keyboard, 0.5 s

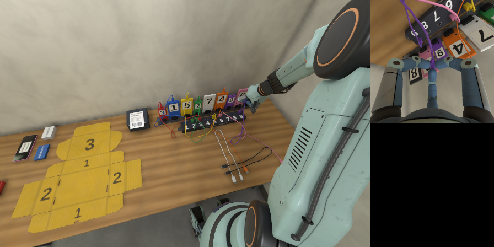R 322 547 539, -11 89 45, -62 -42 67, 11, tips 0 -13 133, 12 7 133, -11 7 131. Base. Camera 1509, 0 82 58, 100 0 0

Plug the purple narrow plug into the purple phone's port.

> a25 f13 w75 i10 q25 l13 x11
